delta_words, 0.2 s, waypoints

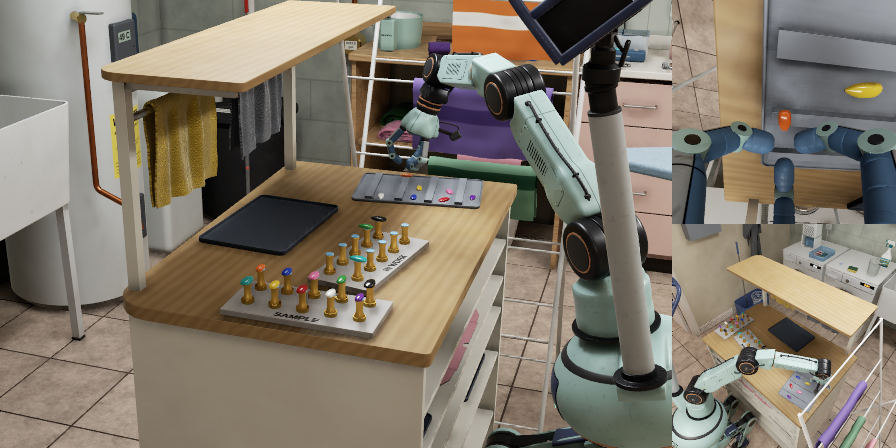R 174 711 2256, -32 95 2, -53 -17 -83, 20, tips 0 -18 132, 16 9 132, -16 9 133. Base. Camera 1600, 0 36 93, 100 0 0

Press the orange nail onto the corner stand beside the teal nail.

R up 1 near 1 tipaway 0 close 1i500500500m500499500 B500500500
